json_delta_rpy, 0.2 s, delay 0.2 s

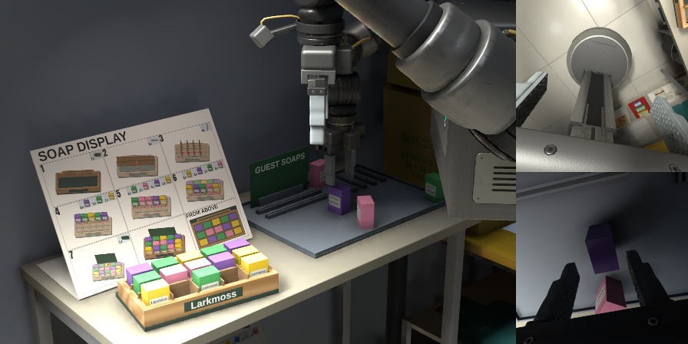R 293 -579 95, 0 0 -100, -68 -73 0, 51. L 312 50 428, 0 0 -100, 0 -100 0, 110. Base. Camera 259 1253 821, 11 -92 -36, -99 -11 -2

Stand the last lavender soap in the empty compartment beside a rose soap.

{}
